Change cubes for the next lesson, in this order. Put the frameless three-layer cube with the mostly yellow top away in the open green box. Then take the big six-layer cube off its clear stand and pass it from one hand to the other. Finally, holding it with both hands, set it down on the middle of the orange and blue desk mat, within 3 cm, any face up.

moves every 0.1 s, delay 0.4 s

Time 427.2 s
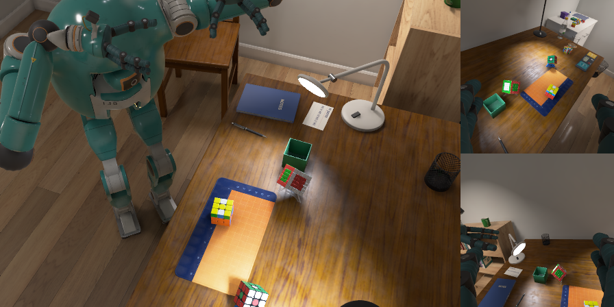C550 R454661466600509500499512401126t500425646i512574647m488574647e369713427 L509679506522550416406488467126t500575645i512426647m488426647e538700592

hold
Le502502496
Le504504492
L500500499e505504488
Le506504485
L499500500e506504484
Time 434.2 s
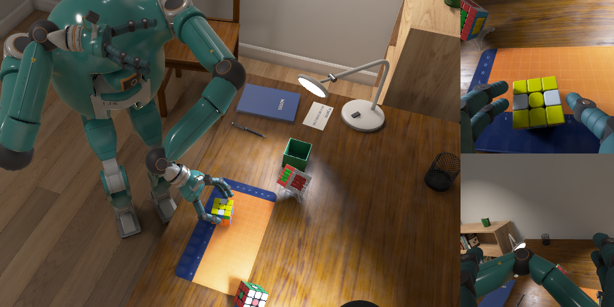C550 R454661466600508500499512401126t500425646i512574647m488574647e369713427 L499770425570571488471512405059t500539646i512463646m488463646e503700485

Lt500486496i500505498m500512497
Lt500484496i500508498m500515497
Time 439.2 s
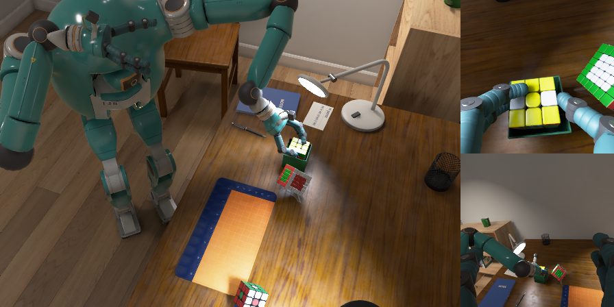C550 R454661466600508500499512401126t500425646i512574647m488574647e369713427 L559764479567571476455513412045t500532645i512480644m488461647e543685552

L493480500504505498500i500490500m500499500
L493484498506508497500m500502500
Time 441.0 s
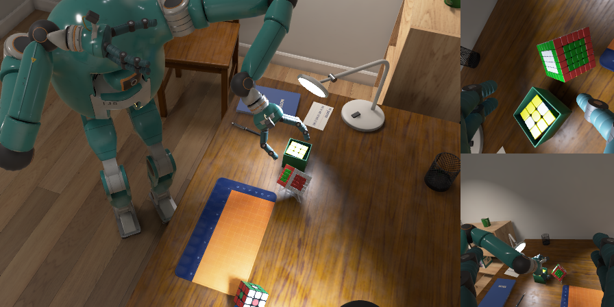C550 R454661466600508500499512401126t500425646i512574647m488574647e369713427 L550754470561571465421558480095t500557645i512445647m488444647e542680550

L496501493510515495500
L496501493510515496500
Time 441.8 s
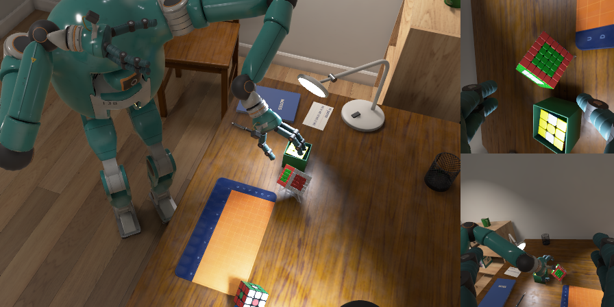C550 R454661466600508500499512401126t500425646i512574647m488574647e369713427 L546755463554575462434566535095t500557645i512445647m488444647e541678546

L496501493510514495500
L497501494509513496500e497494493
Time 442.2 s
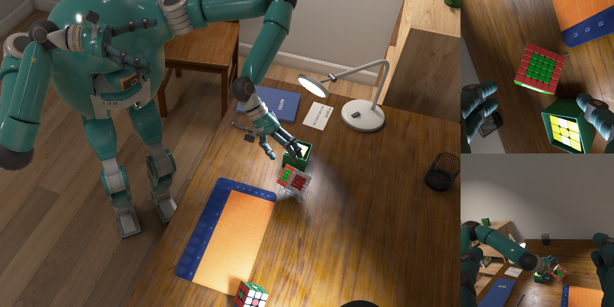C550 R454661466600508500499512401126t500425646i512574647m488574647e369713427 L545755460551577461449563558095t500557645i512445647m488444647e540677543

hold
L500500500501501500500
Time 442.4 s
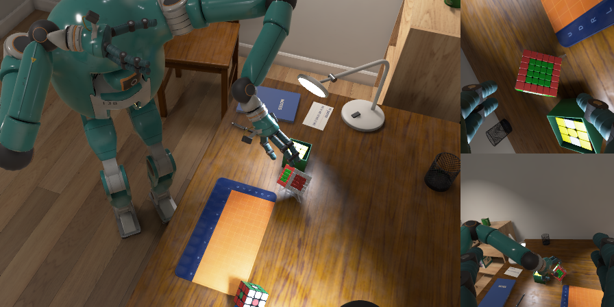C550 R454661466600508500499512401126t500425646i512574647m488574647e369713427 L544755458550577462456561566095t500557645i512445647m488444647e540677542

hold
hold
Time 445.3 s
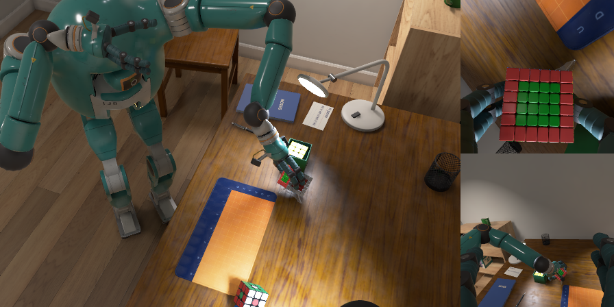C550 R454661466600508500499512401126t500425646i512574647m488574647e369713427 L552769450549578462466558574060t500539645i512462647m488462647e539683531

hold
hold
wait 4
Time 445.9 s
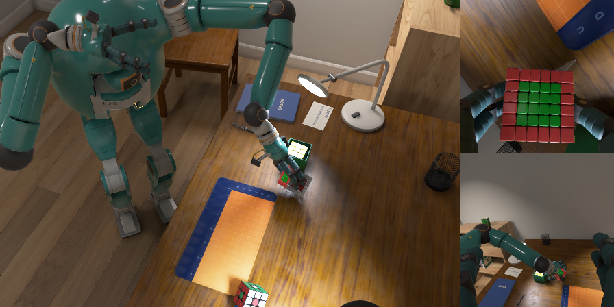C550 R454661466600508500499512401126t500425646i512574647m488574647e369713427 L552769450549578462466558574060t500539645i512462647m488462647e539683531

hold
hold
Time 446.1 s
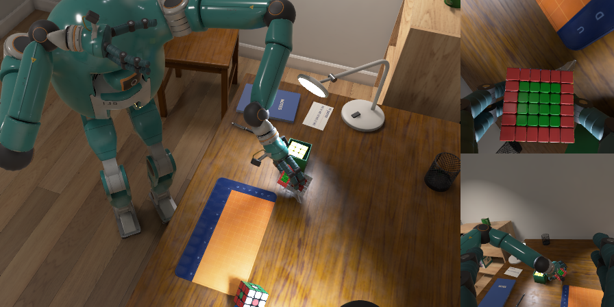C550 R454661466600508500499512401126t500425646i512574647m488574647e369713427 L552769450549578462466558574060t500539645i512462647m488462647e539683531

hold
hold
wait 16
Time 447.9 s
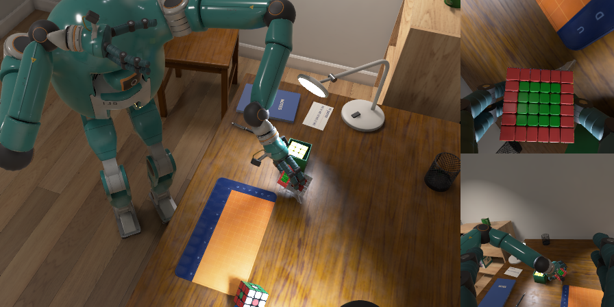C550 R454661466600508500499512401126t500425646i512574647m488574647e369713427 L552769450549578462466558574060t500539645i512462647m488462647e539683531

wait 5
R503504500t500502500i500498500m500498500 L500495500
R508509499500501500500t500511500i500489500m500489500 L500490500500500501500
R514515499499502501500t500512500i500488500m500488500 L500483500499499502500
R520521498499502502500t500510499i500489499m500489499 L501478500499498504500
R527528497499503502500t500504501i500499500m500499500 L501475501499496507500e499486510
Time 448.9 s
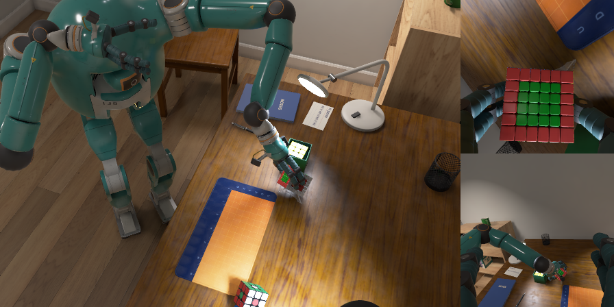C550 R454661466600508500499512401126t500425646i512574647m488574647e369713427 L552769450549578462466558574060t500539645i512462647m488462647e539683531

R532535496499504502500t500511503i500491502m500491502 L501474500499495510500
R535538497499504502500t500499500i500498500m500498500 L501476500499493514500
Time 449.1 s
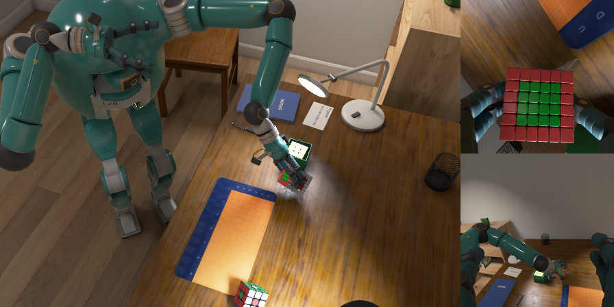C550 R457663466600509499498512401118t500432646i512567647m488567647e371716428 L552767450548579462465558574060t500539645i512463647m488462647e539681533

R536539497499504502500t500499498 L501479500498492516500
R537539496499504502500t500498498 L502484500497492517500
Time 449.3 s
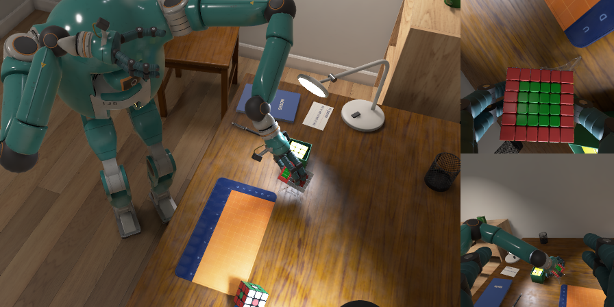C550 R462668465599510497496511401106t500438646i512560647m488560647e373720429 L552761450546580462461557573060t500539645i512463647m488462647e539678535

R537539496498504502500t500512501i500492501m500492501 L502488500498492517500
R537539497498504503500t500502500i500500499m500500499e514519513 L502493500498491517500
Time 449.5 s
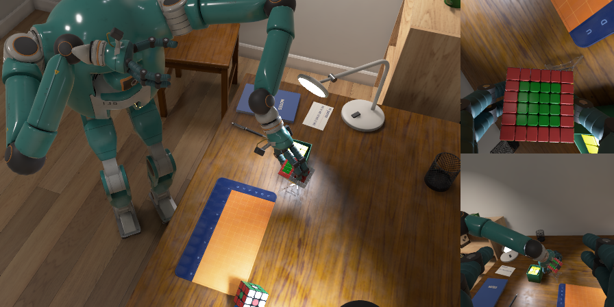C550 R469676464599512494493510401100t500442648i512558648m488558648e376725431 L552756450541583463453554570060t500539645i512463647m488462647e539676538

R536539497499504503500e514516513 L501496500498491516500
R536539496499504502500t500495499i500504499m500504499e514517515 L501498500497492516500
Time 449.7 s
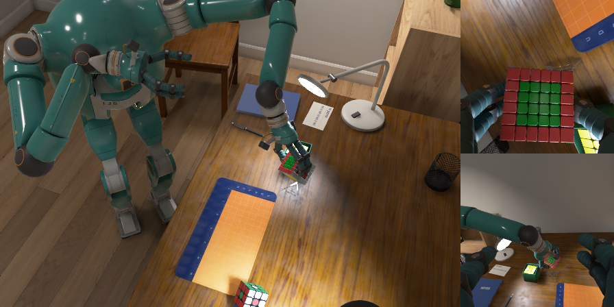C550 R475683463599513491490510401100t500440647i512557647m488557647e378728433 L552753450535587464445550567060t500539645i512463647m488462647e539675539

R537539496499504502500e515517517 L501499501497492517500
R537539496499504502500e517516518 L501499501498491517500
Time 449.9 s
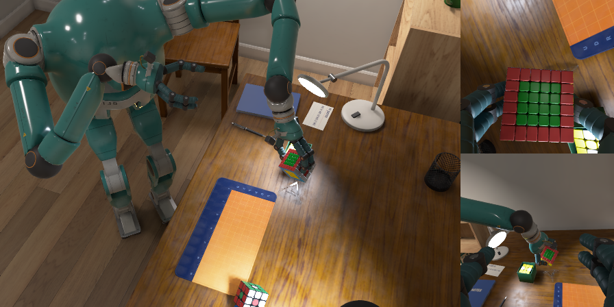C550 R485694462598515488486508401093t500445647i512555647m488555647e383735437 L552750450523590464433542561060t500539645i512463647m488462647e540676541

R537539496499504502500e517514518 L501499501498491517500
R536539496499504502500 L501500500498492517500
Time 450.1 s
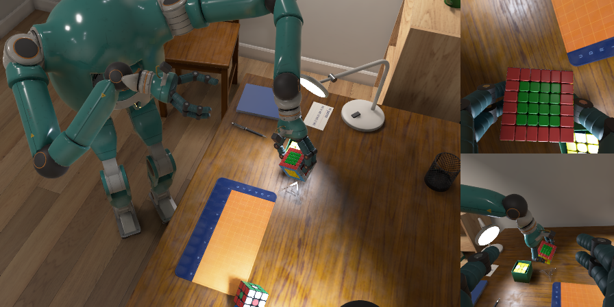C550 R491700461597517485484507402095t500444646i512556647m488556647e385736439 L552749450517592464426536557060t500539645i512463647m488462647e540676542

R536538497498504502500 L501499500497492516500
R536539497498504503500 L501500500498492515500
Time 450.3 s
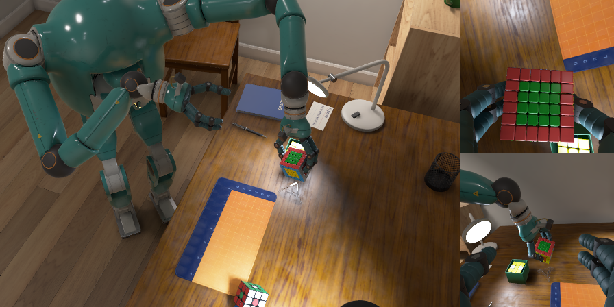C550 R502711460597518481480506402099t500441646i512558646m488558646e390742444 L553749450505592462417525550060t500539645i512463647m488462647e541677543

R535537496499504503500e521504520 L501499501498493514500
R531533496499503502500e519501517 L500500500498495511500
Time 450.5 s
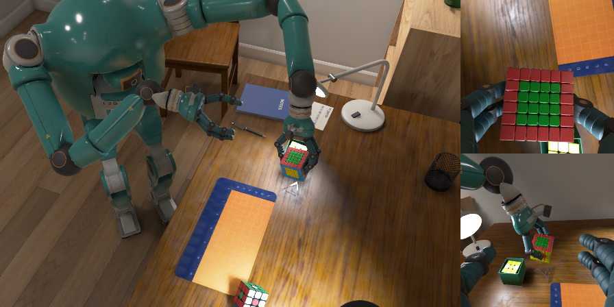C550 R510719459596520478477504403099t500441646i512558646m488558646e394745448 L553749450496592460411515544060t500539645i512463647m488462647e541679543

R526528497499503501500e517501516 L501500501499496508500
R520520498e514500514 L500499500
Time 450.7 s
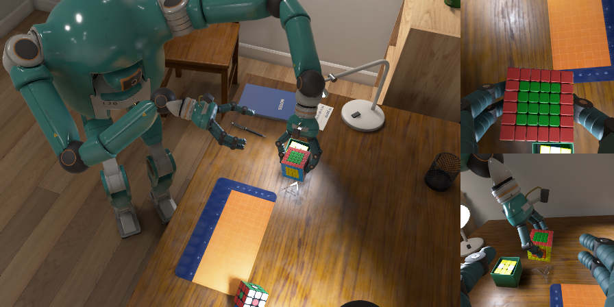C550 R518728458595521475474503403099t500441646i512558646m488558646e398747454 L553749450487590458408505538060t500539645i512463647m488462647e541680544

R514514499500501501500
R507507499500501501500
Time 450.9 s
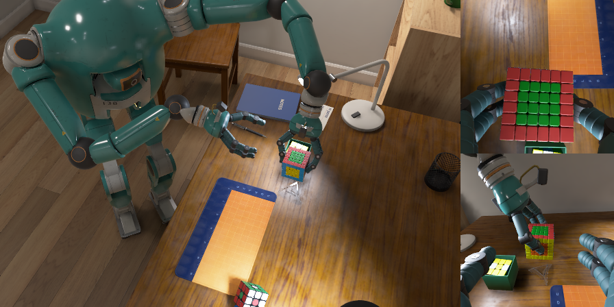C550 R525736457593523472471501404099t500441646i512558646m488558646e403747457 L553749450480588456406496534060t500539645i512463647m488462647e542682544

L500500500500500501500
L500500500
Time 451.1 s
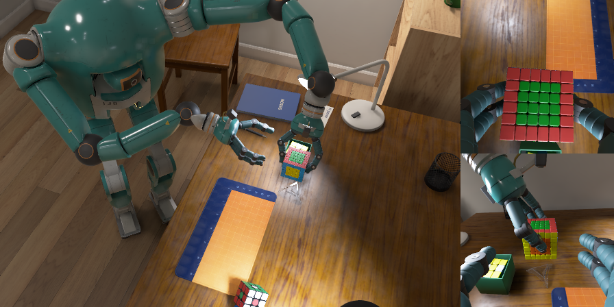C550 R529741457593523471470501405099t500441646i512558646m488558646e404747459 L553749450478586455406492532060t500539645i512463647m488462647e542682544

hold
R500500499t500506500i500495500m500495500
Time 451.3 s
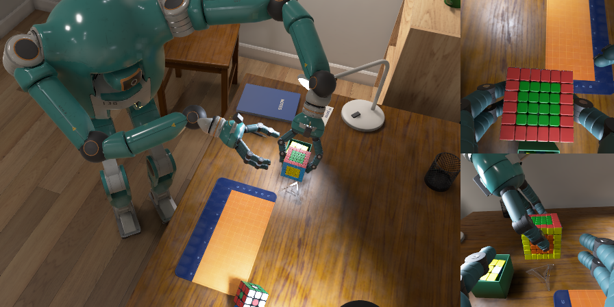C550 R533744457592524470469500405099t500441646i512558646m488558646e407747461 L553748450477586455405491531060t500539645i512463647m488462647e542682544

R503501498
R508503496i500495500m500495500
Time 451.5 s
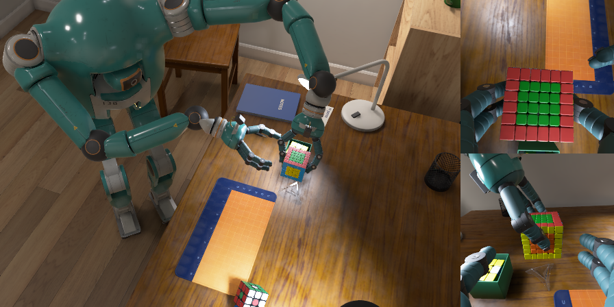C550 R533745456592524470469500405099t500441646i512558646m488558646e407747462 L553749450476586455406490531060t500539645i512463647m488462647e542682544

R515505494500501501500i500495500m500495500
R520507491
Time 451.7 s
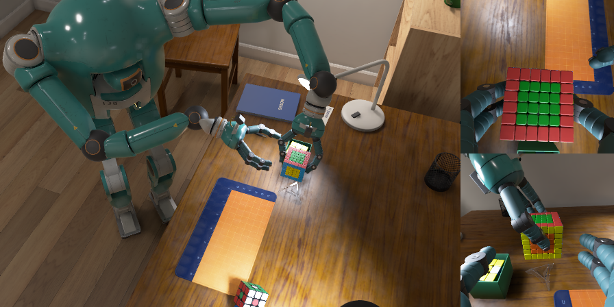C550 R533745456592524470469500405099t500441646i512558646m488558646e407747462 L553749450476586455406490531060t500539645i512463647m488462647e542682544

R523508490500501502500t500501500
R523509489500501502500t500502500
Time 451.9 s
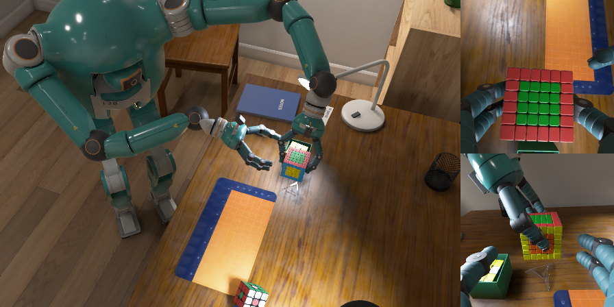C550 R534745456592524470469500405091t500446646i512554646m488554646e408746463 L553749450476586455406490531060t500539645i512463647m488462647e542682544

R519507491500501501500t500505500i500494500m500494500
R514505493500501501500t500502500i500499500m500499500
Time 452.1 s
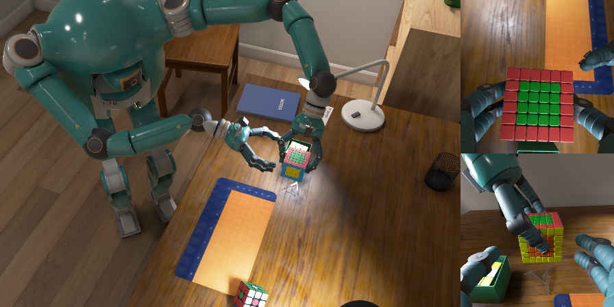C550 R538746454592525469468500405088t500447646i512551646m488551646e412744465 L553749450476586455406491531060t500539645i512463647m488462647e542682544

R507502496i500501500m500501500
hold
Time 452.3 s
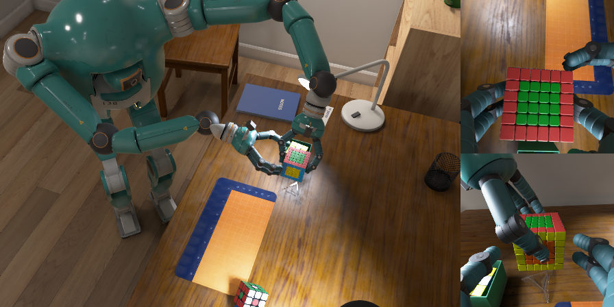C550 R542748452591526468467500405086t500447646i512550646m488550646e414742466 L553749450476586455406491531060t500539645i512463647m488462647e542682544

hold
Rt500503500i500495500m500495500
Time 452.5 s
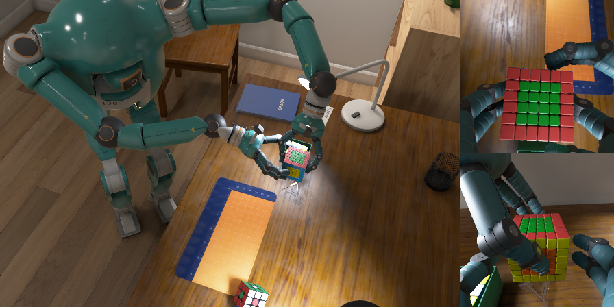C550 R547750450591527468467499406081t500450646i512548646m488548646e420737469 L553749450476586455406491531060t500539645i512463647m488462647e542682544

Rt500512500i500488500m500488500
Ri500488500m500488500
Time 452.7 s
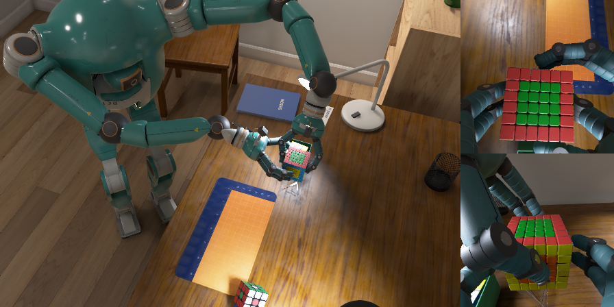C550 R548750449590528468466499406082t500450646i512549646m488549646e420737470 L553749450476586455406491531060t500539645i512463647m488462647e542682544

Ri500488500m500488500
Rt500505499i500488500m500488500
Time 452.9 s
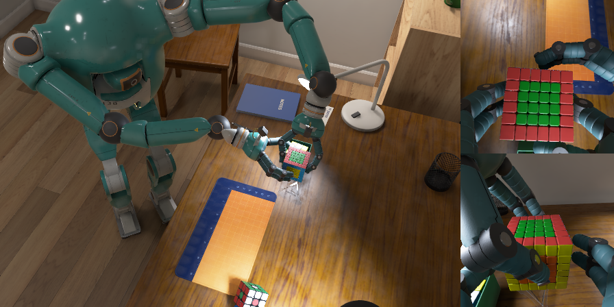C550 R548750449590528467466499406082t500450646i512549646m488549646e420737470 L553749450476586455406491531060t500539645i512463647m488462647e542682544

Rt500501499i500499500m500499500
Rt500506499i500498500m500499500
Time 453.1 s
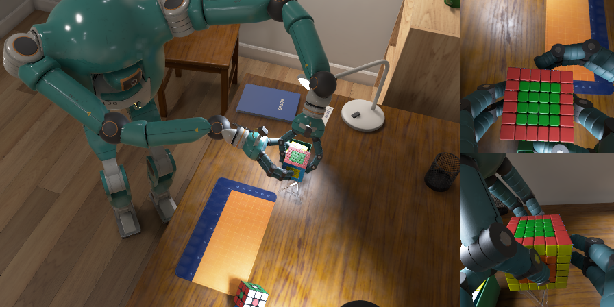C550 R548750449590528467466499406070t500456646i512543646m488543646e420737470 L553749450476586455406491531060t500539645i512463647m488462647e542682544

Rt500511499i500497499m500497499
Ri500495499m500495499
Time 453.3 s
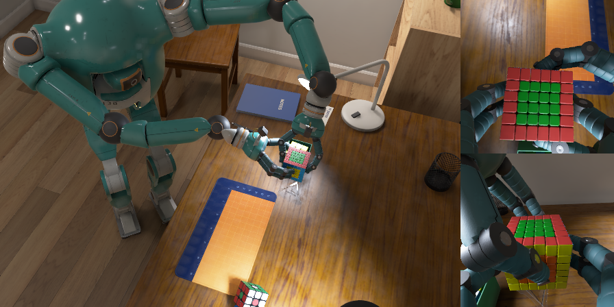C550 R548750449590528467466499406062t500459646i512538647m488538647e420737470 L553749450476586455406491531060t500539645i512463647m488462647e542682544

R500500500t500511499i500492499m500492499
Ri500491499m500491499
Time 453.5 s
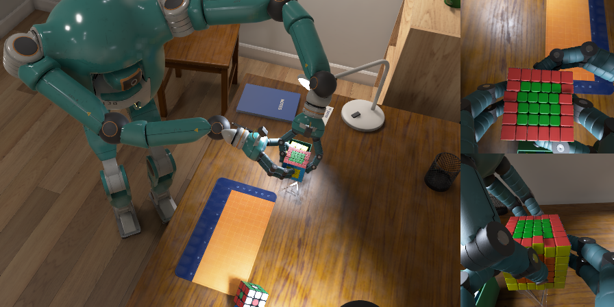C550 R548750449590528467466499406062t500458645i512537647m488537647e420737470 L553749450476586455406491531059t500539645i512463646m488462647e542682544

hold
hold
L500499501t500495500i500504500m500504500
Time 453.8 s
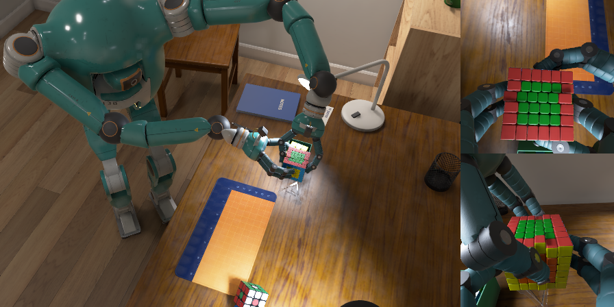C550 R548750449590528467466499406060t500460645i512538647m488538647e420737470 L553749450476586455406491531059t500539645i512463646m488462647e542682544

Lt500501500i500500501m500501500
L500498501t500502500i500498500m500499500
L500497502t500503500i500497500m500497500
L502492504t500503500i500496500m500496500
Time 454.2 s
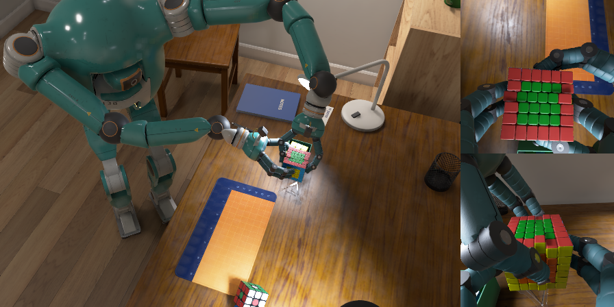C550 R548750449590528467466499406060t500460646i512537647m488537647e420737470 L553749450476586455406491531060t500539645i512463647m488462647e542682544

L504487507t500507500i500492500m500492500
L505484510t500509500i500490500m500491500
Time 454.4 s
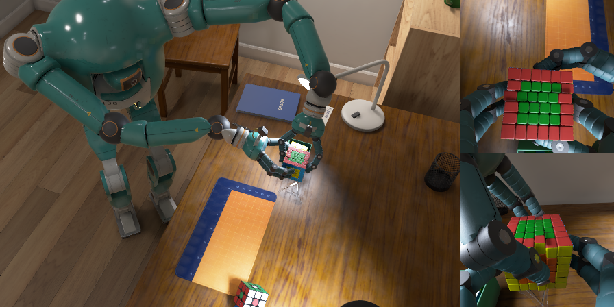C550 R548750449590528467466499406060t500460646i512537647m488537647e420737470 L553748450476586455406491531062t500541645i512462647m488461647e542682544

L505483510
L505485508500501501500
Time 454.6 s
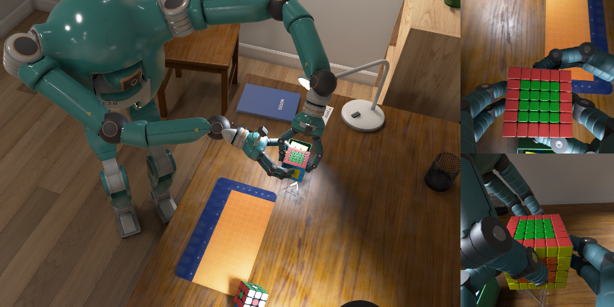C550 R548751449590528467466499406060t500460646i512537647m488537647e420737470 L553747451476586455406491532066t500542645i512460647m488459647e542682545

L504491505
L501501500501501502500
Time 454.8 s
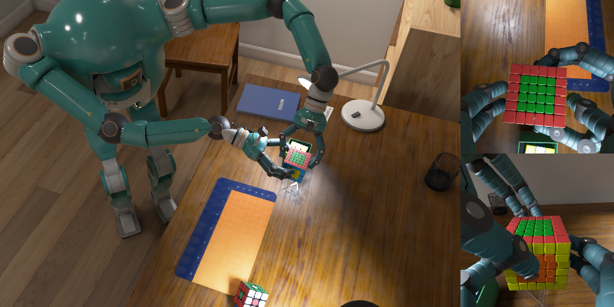C550 R548751449590528467466499406060t500460646i512537647m488537647e420737470 L554744453476586455406491531076t500547645i512454647m488454647e542681547

L498510496
L495517492
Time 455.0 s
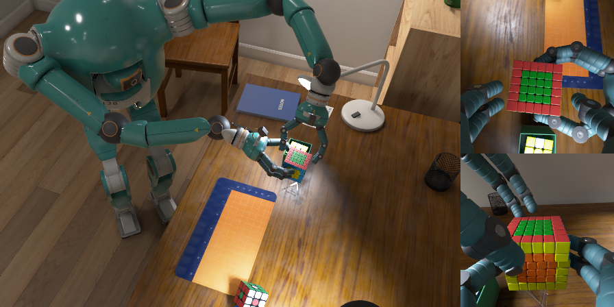C550 R548750449590528467466499406060t500460646i512537647m488537647e420737470 L555740455476586455406490532083t500551645i512450647m488451647e542680549

L494519490e499503491
L494518491e499502490
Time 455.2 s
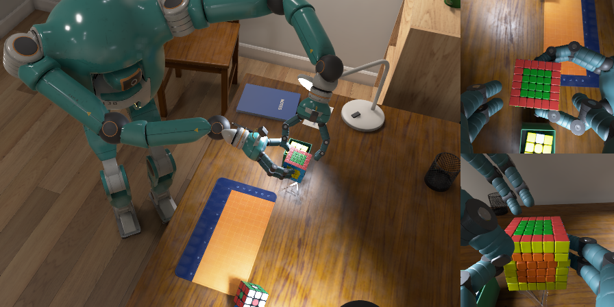C550 R548750449590528467466499406059t500460646i512537647m488537647e420737470 L555740455474586455406489533084t500551645i512450647m488450647e542680548

L495515493
L497510495
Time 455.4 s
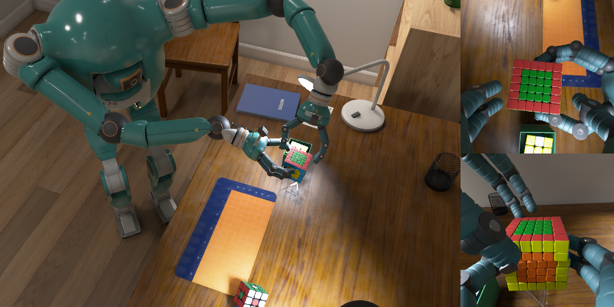C550 R548751449590528467466499406059t500460646i512537647m488537647e420737470 L555743453474586456406488533084t500551645i512450647m488450647e542682546

L498505497
L499502499
